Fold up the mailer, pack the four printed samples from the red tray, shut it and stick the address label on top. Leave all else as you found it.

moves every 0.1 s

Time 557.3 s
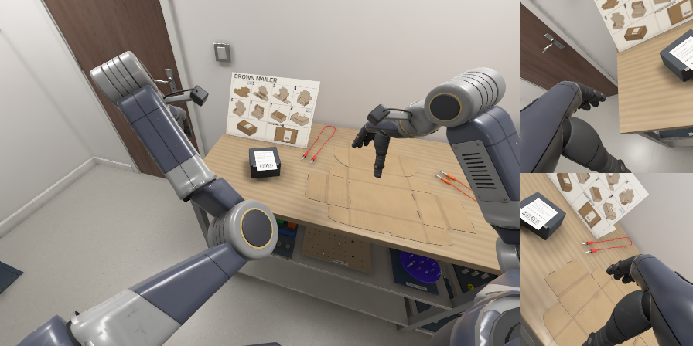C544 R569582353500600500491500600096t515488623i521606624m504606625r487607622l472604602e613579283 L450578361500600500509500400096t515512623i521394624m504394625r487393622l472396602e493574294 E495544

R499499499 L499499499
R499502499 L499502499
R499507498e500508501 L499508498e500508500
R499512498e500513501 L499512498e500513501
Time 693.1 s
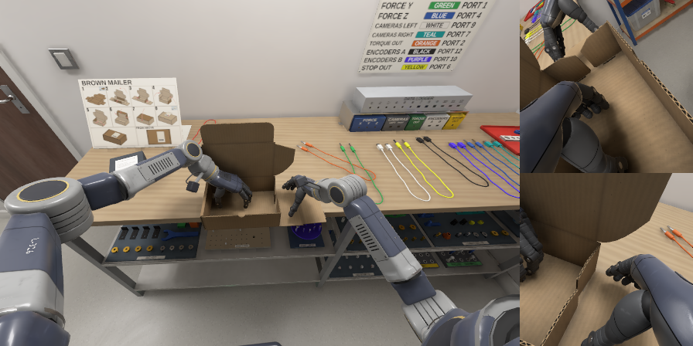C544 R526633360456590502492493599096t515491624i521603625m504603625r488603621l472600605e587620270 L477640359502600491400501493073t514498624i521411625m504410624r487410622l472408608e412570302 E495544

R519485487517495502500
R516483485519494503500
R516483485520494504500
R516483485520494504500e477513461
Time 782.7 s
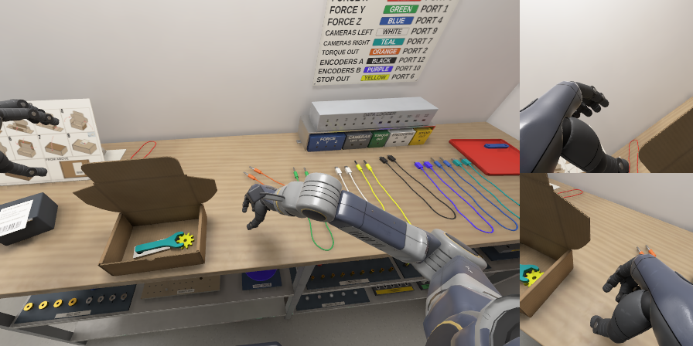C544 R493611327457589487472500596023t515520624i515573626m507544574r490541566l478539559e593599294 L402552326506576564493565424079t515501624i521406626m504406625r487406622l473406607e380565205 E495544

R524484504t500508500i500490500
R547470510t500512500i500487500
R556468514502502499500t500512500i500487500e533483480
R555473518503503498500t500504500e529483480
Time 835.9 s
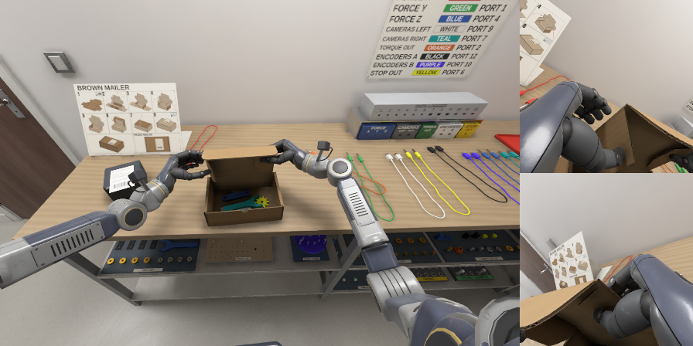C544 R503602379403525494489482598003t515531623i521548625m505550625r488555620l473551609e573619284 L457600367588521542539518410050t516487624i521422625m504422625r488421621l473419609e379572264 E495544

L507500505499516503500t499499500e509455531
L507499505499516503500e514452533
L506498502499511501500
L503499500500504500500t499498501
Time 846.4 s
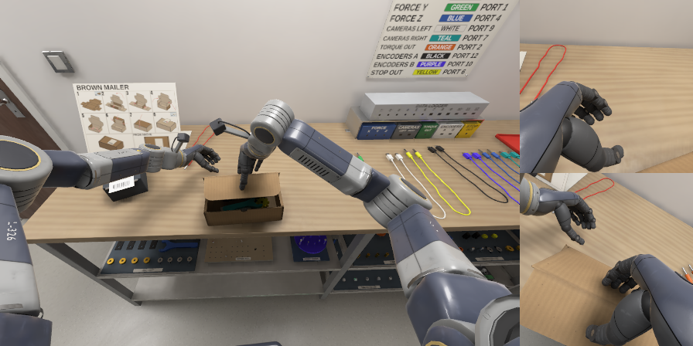C544 R488601354476595479490519598062t515508625i521582626m504587626r488586622l472584609e571581315 L459624393570571506509500400045t515483624i521424625m504423625r487422621l473421609e409548300 E495544

Rt500501500i500501500 L518509494
Rt500499500 L512506492
R500500499t500498500i500502500m500500499 L506503494
Rt500497500
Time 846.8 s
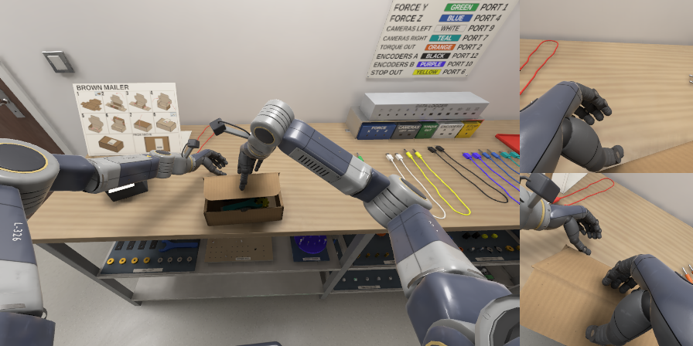C544 R488601354476595479490519598063t515507625i521583626m504587626r488586622l472584609e570581315 L466628391570571507509500400045t515483624i521424625m504423625r487422621l473421609e409550301 E495544

Rt500499500i500500499m500499500l500498500
L500499498
Rt500503500i500502500m500500501r500502500l500507500
R500501499t500502499i500499500m500499500r499500500l500501500
R500506502506500501500t500501499i500499500l500498500
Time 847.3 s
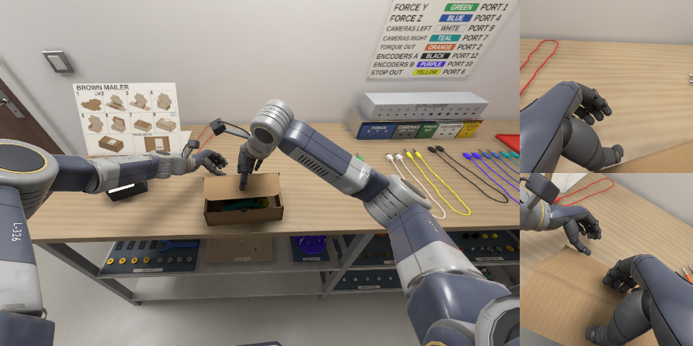C544 R488602354476595479490519598064t515506625i521585625m504587625r488587622l472587610e570581315 L466628391570571507509500400044t515483624i521424625m504423625r487422621l473421609e409550301 E495544

R501513504512500501500t499500500i500499500m500499500r500500499
R501516504513500501500e511513492
R500515504511500501500t500501500r501500500e509510493
R500515504508500501500t499503500i500505500m500503500r500503501l500508499
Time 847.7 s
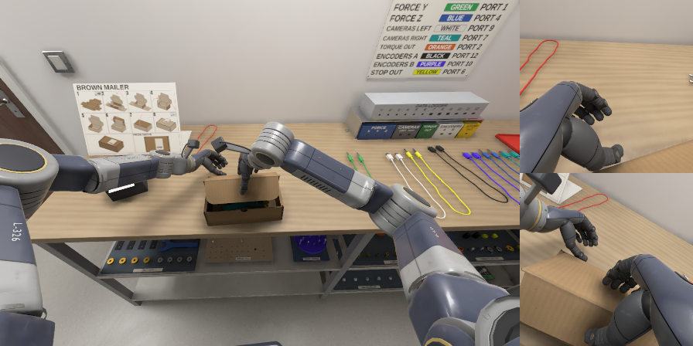C544 R487607356475597494490504599067t515503624i521584625m504586625r488586621l472582610e574586312 L466628391570571507509500400044t515482624i521424625m504423625r487422621l473421609e409550301 E495544

R500515503505500501500 Lt500502500
R500510502t499506500m500502500
R501504501
R501501501501501500500t500508501
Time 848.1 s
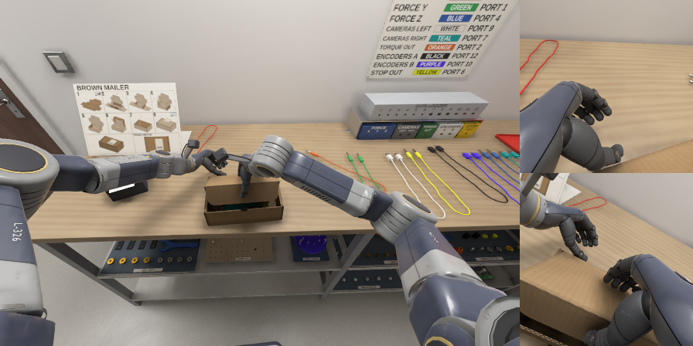C544 R487611358474597499490498599072t515501624i521588625m504588625r488589622l472591609e575589310 L466628391570571507509500400044t515482624i521424625m504423625r487422621l473421609e409550301 E495544

Rt500508501 Lt500503500
R501500500501500500500t500509501
hold
Rt500509500
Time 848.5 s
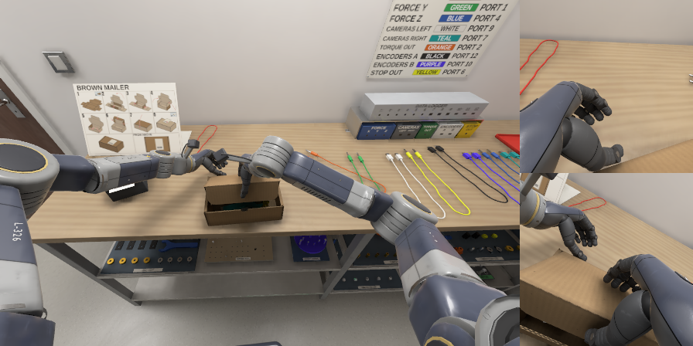C544 R487611358474597500490498599070t515503624i521588625m504588625r488589622l472591609e575589310 L466628391570571507509500400044t515482624i521424625m504423625r487422621l473421609e409550301 E495544

hold
Lt500504500
R500502500502500500500t500507500
R501509497507500501500
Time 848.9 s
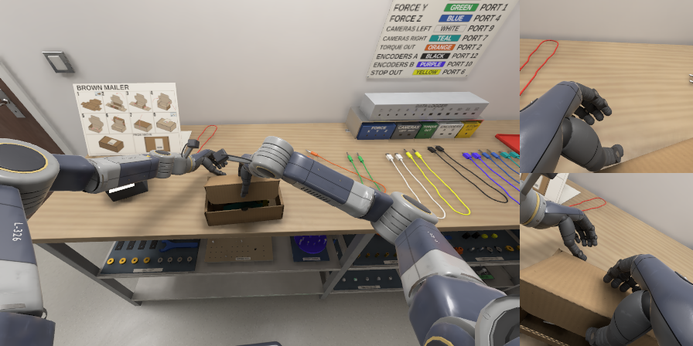C544 R487612358474597500490497599068t515505624i521588625m504588625r488589622l472591609e575589310 L466628391570571507509500400044t515482624i521424625m504423625r487422621l473421609e409550301 E495544

R502514494512500502500
R501515491514500502500t500508501
R500513491511500501500
R496509491500500500500t501508501
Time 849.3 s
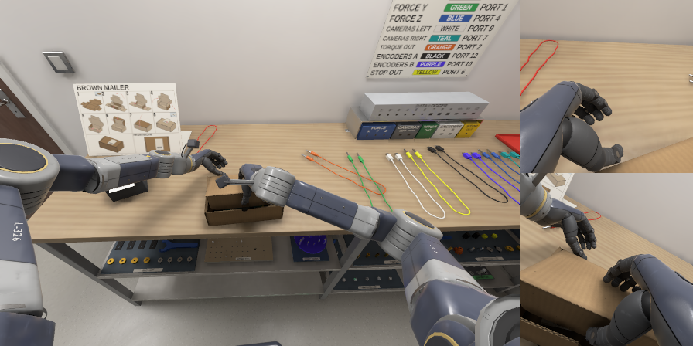C544 R487617355472594517490479597068t514506625i521588625m504591625r487590622l472591609e579597304 L466628391570571507509500400044t515483624i521424625m504423625r487422621l473421609e409550301 E495544

R493505492490500499500t501507500m500497500r500498500e491494508 Lt500505500
R493508494485499499500e490491510
R496512496485499499500m500493500r500495500e492494507
R497513496487499499500t502508500r501494500
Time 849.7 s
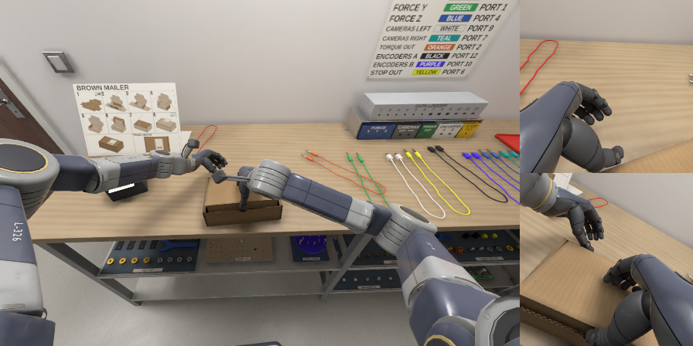C544 R486619353474597503489494599072t514503624i521588625m503593625r487593621l472591609e576595307 L466628391570571507509500400046t515484624i521424625m504423625r487422621l473421609e409550301 E495544

R498512497490500500500m501491500r501493500 Lt500502501
R499507498494500500500t501501500r500495500
Rt500495500m500500501r500496500 Lt500499500
Rt499494500 Lt500497500
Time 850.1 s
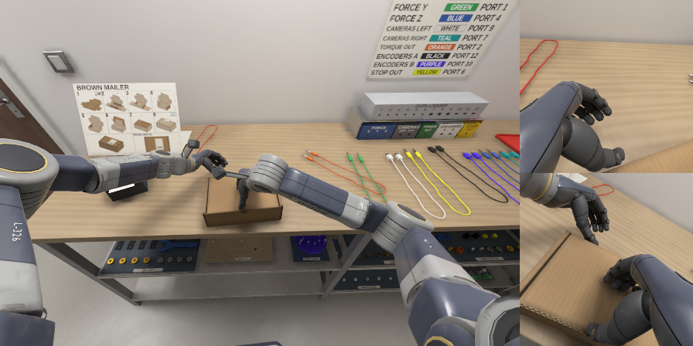C544 R486621353475597496489501599062t515510625i521588625m504586625r488589621l472591609e575594308 L466628391570571507509500400048t515486625i521424625m504423625r487422621l473421609e409550301 E495544

Rm500502501r500496501
Rt500498500m500502501r499497501 Lt500498500
R500500499500500500500r499498501
Rm500503501
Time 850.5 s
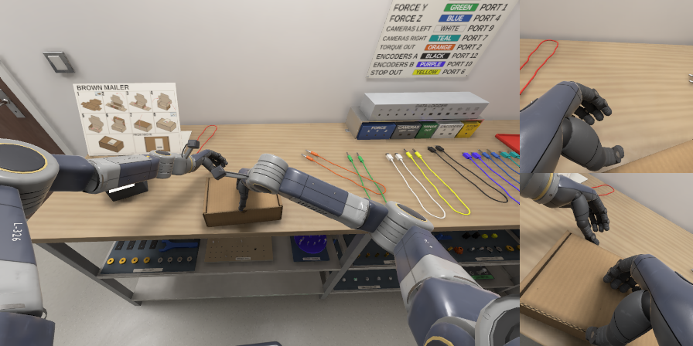C544 R486621352475597496489501599066t515506625i521588625m504587625r488587621l472591609e575594308 L466628391570571507509500400045t515484625i521424625m504423625r487422621l473421609e409550301 E495544

R500500500r499499501
hold
Rr500501500
R501501499m500502500r500502500
R500504498498500501500 L500500498
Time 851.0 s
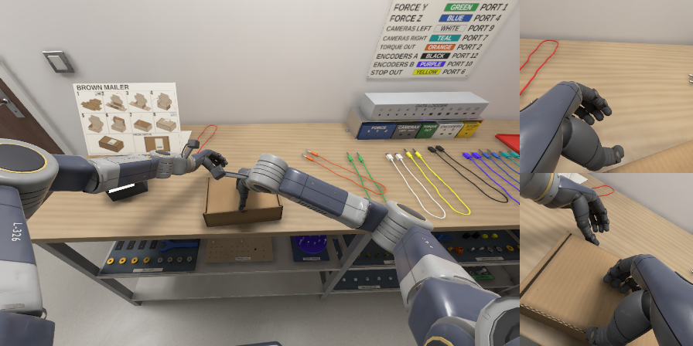C544 R485621353475597496489501599067t515506625i521588625m504589626r487586622l472591609e575594308 L466628391570571507509500400045t515483625i521424625m504423625r487422621l473421609e409550301 E495544

R500506497497500501500r500503500
R500506497497500500500m499501500
L498497500
Rm499499500r500502501 L491488501
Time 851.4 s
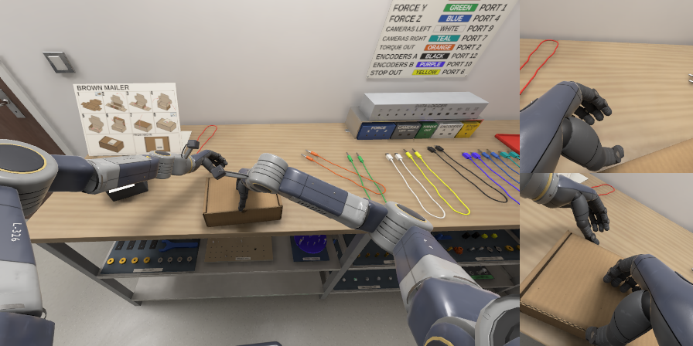C544 R485621352475597495489502599068t515506625i521588625m504590625r487588621l472591609e574594308 L466627391570571507509500400045t515483625i521424625m504423625r487422621l473421609e409550301 E495544

R500507498 L485478502500499500500
Rm499498500 L482474503
R500506498 L482474502500500501500
R500501500495500500500r500503501 L481477502502499504500
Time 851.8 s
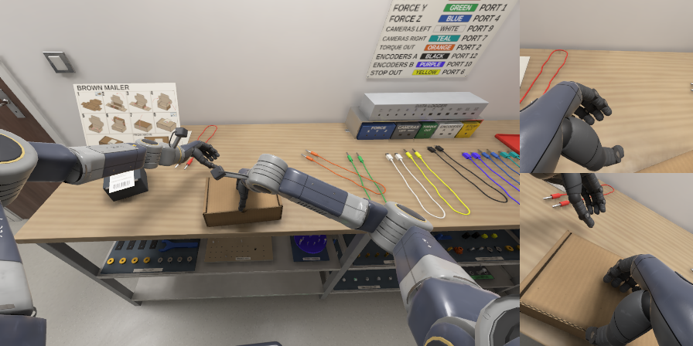C544 R485621353475597496489501599068t515506625i521588625m504590625r488588621l472591609e574594308 L459619392570571508510500401045t515483625i521424625m504423625r487422621l473421609e408541299 E495544

R500495501493500500500 L481479501505499507500
R499489501493500501500 L479482500507499511500
R499482500495500501500 L479484498509498514500
R501475499m501500500r500499499 L483488496509498513500
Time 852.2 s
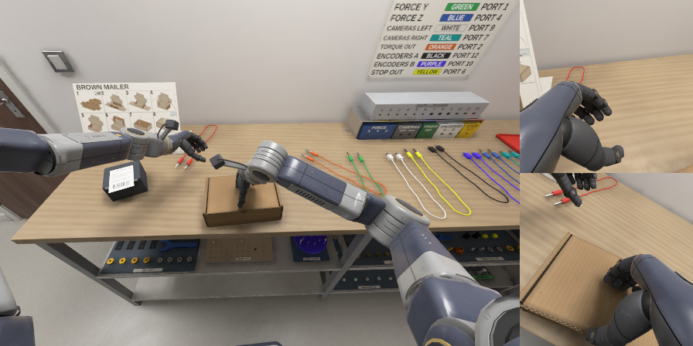C545 R485617352475596488490510599067t515506625i521588625m503588625r488591622l472591609e573591310 L449610393557580517512512401045t515483625i521424625m504423625r487422621l473421609e405533293 E495544

R501474498499500500500r500498499e498484508 L491493496505499508500
R500484498
hold
R501500500 L501501500
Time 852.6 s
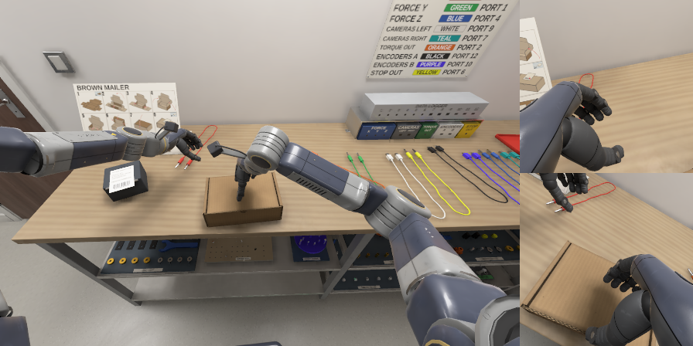C544 R485610352475596487490511599068t515506625i521588625m504588625r488589621l472591609e572587312 L446608392551583521511517402045t515483625i521424625m504423625r487422621l473421609e404531292 E495544

hold
hold
hold
R501499498 L500499497
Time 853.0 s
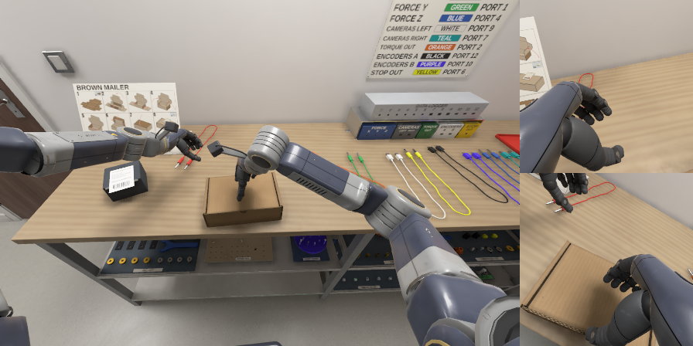C544 R485610352475596487490511599068t515506625i521588625m504588625r488589621l472591609e572587312 L446608392552583521511517402045t515483625i521424625m504423625r487422621l473421609e404531292 E495544

hold
hold
L501499498
hold
hold
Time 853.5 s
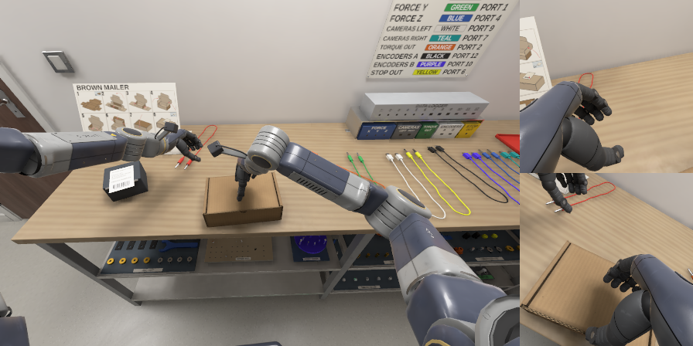C544 R485610352475596487490511599068t515506625i521588625m504588625r488589621l472591609e572587312 L446608392552583521511517402045t515483625i521424625m504423625r487422621l473421609e404531291 E495544

R515481497501499499500t500507500i500492500m500492500r500491500l500489501 L494499496507498506500t500495500i500505500m500505500r500505500l500504500
R531464495503499499500t500511500i500488500m500488500r500488500l500486501 L487499494514497512500
R544467492507498498500t500511500i500488500m500488500r500488500l500488500e533490491 L485499492516497514500t500494499m500505500r500505500l500504500
R552478489510497496500t500510500i500488500m500488500r500488500l500490500e541497482 L485498492517496514500t500495499i500504500m500505500r500505500l500504500
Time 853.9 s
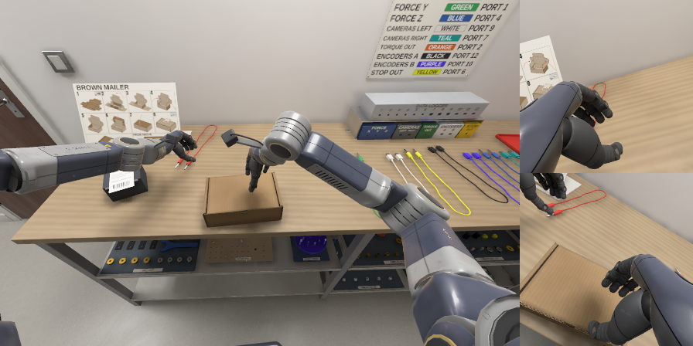C545 R494601351476597490489507599051t515513625i521579625m504579625r488579621l472579610e581584310 L442608391541585533511531406037t515479625i521428625m504427625r487427622l473424609e395537285 E495544

R557486487511497496500t500510500i500489500m500489500r500489500l500496500e545504473 L486498493517496513500t500495500i500504500m500505500r500505500l500504500
R559491486512497496500t500510500i500495500m500495500r500495500l500495500e547509464 L486499494516497513500i500504500l500504500
R560493486512497495500t500504500i500496500m500496500r500496500l500496500e544512457 L485500494516497514500t500497500m500501500l500503500
R560493486512497495500i500499500m500499500e541513449 L485500494517496514500t501487497i500507499m500504499
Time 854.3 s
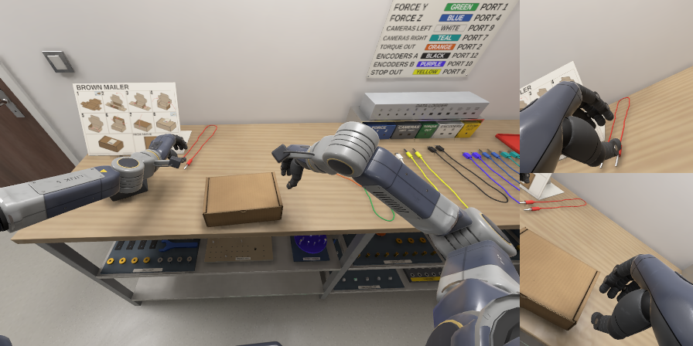C544 R523594346483598509484488598028t515525625i521568625m504568625r488568622l472571609e601587295 L433608389518579558506558419026t515474624i521433625m504433625r488432621l473429609e384555277 E495544

R560493486512497495500t500506498i500495499m500497499e537516441 L485500493517496513500t499500500i500500501m499500500e492544484
R560493485512496495500t500501500i500499500m499500500e529519434 L486500494515497512500t500503500i500499500m500499500
R560493486512496495500t500507498i500497499m500498499e519522430 L492500496509498508500
R556494487512497496500t501510498i500495499m500497500e508521432
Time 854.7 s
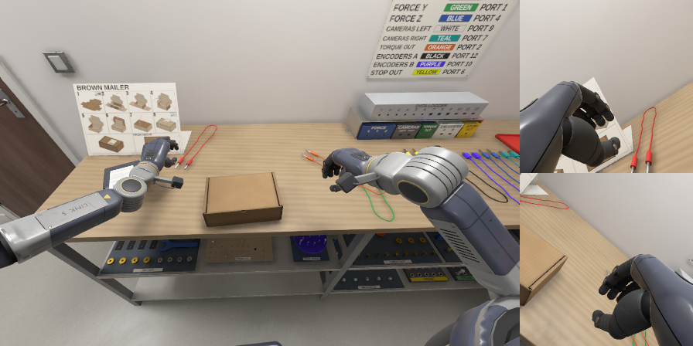C544 R549591341489596527477471593023t515528624i521565625m504566625r488567622l472569610e614596266 L427607388502567574498574433025t515473624i521433625m504432625r488432621l473430609e381569271 E495544

R535496492508499497500t500499500i500501500m500500501
Rm500501501
R500500500i500504501 L499501500
hold
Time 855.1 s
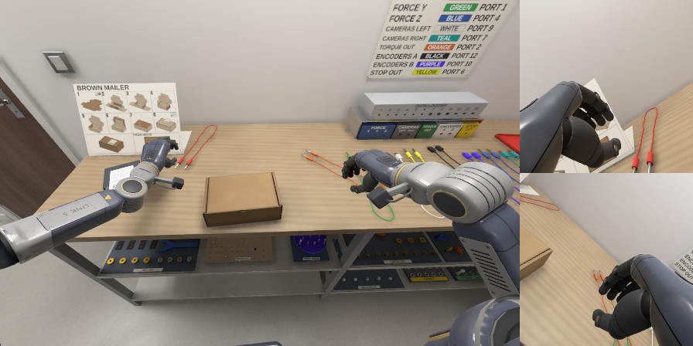C544 R558590340491594534475465590022t515529624i521565625m504566626r488567622l472569610e614599256 L427607388502567574498574433026t515474624i521433625m504432625r488432621l473430609e381570271 E495544

hold
hold
B500498504
B500492514
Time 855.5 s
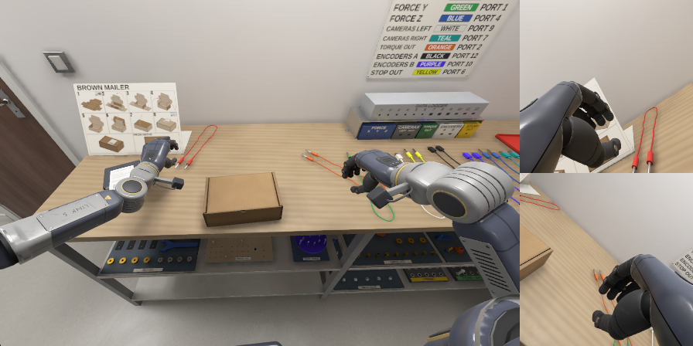C544 R558590339492594533475466591024t515527624i521566625m504566626r488567622l472569610e614599256 L427607388502567574498574433026t515474624i521433625m504432625r488432621l473430609e381570271 E495544

B500484529
B501476544
B501470556
B502466564
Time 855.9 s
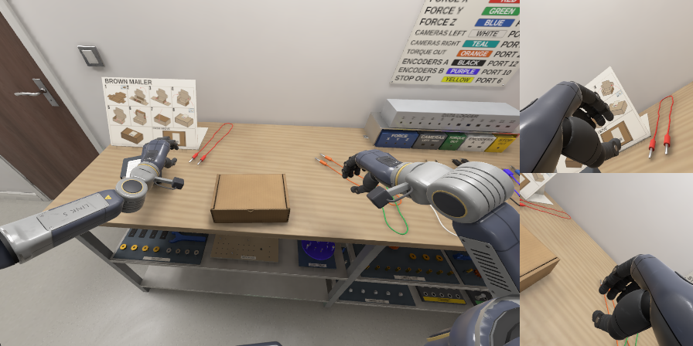C544 R558590339492594533475466591024t515527624i521566625m504566626r488567622l472569610e615599255 L427607388502567574498574433026t515474624i521433625m504432625r488432621l473430609e382570271 E495544

B502463568
B502463569
B502465567
B502468561
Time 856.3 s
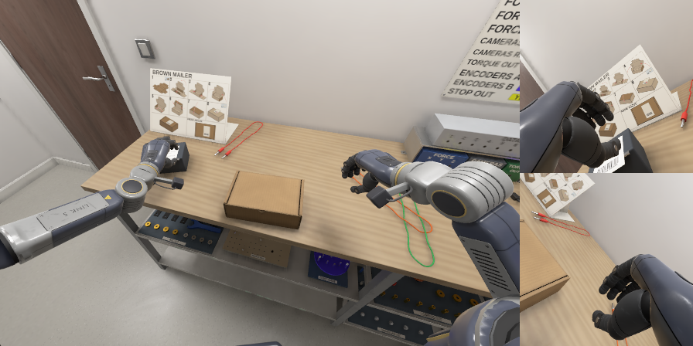C544 R558590340492594533475466591024t515527624i521566625m504566626r488567622l472569610e614599256 L426607388502567574498574433026t515474624i521433625m504432625r488432621l473430609e381570271 E495544

B501473550
B501480537
B500489522
hold
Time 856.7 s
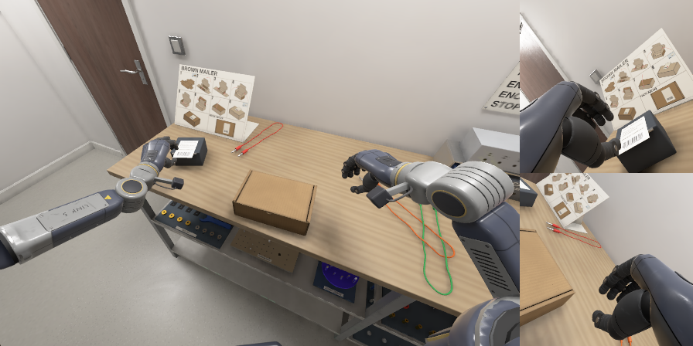C544 R558591339491594533475466591024t515527624i521566625m504566626r488567622l472569610e613599255 L426607388502567574498574433026t515474624i521433625m504432625r488432621l473430609e380570271 E495544

hold
hold
hold
hold
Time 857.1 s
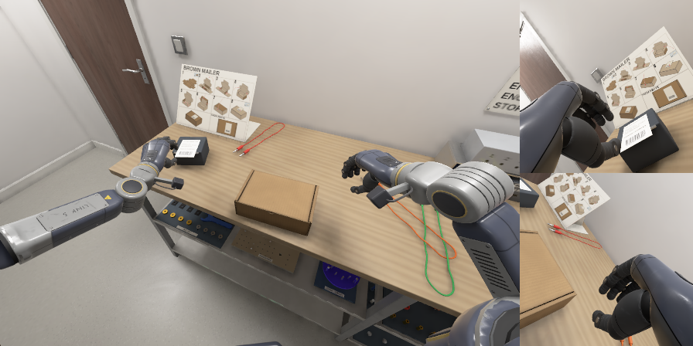C544 R558590339492594533475466591024t515527624i521566625m504566626r488567622l472569610e615599256 L427607388502567574498574433026t515474624i521433625m504432625r488432621l473430609e382570271 E495544

hold
hold
hold
L498513507505500500500
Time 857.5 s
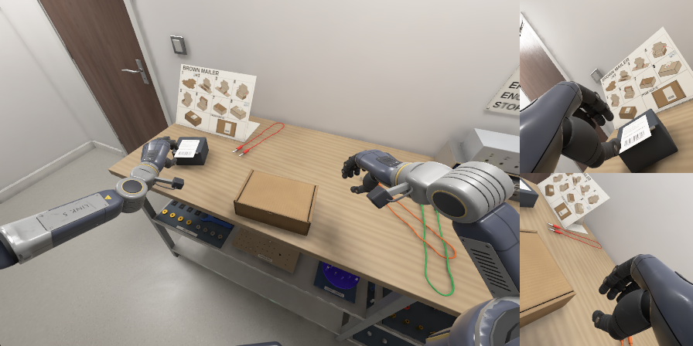C544 R558590339492594533475466591024t515527624i521566625m504566626r488567622l472569610e614599255 L427607388502567574498574433026t515474624i521433625m504432625r488432621l473430609e381570271 E495544

L498526514510499500500e516556499
L498532516511499499500m500501500e523556503
L498529517511499499500e524539508
L499524515509499500500
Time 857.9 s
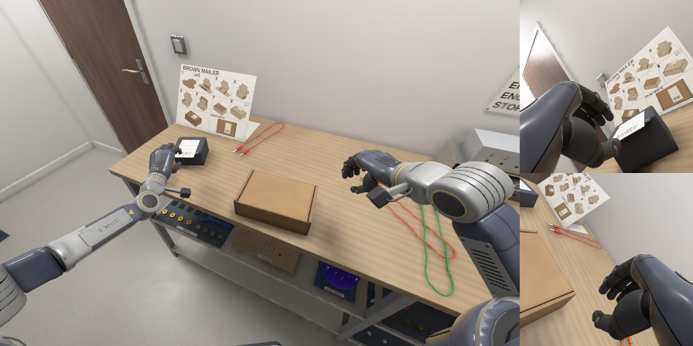C544 R558590339492594533475466591024t515527624i521566625m504566626r488567622l472569610e614599255 L426618395501557582499582443026t515474624i521433625m504432625r488432621l473430609e390591272 E495544

L501516514506499500500
L500508515503500500500
L500504515502500500500
L500501515
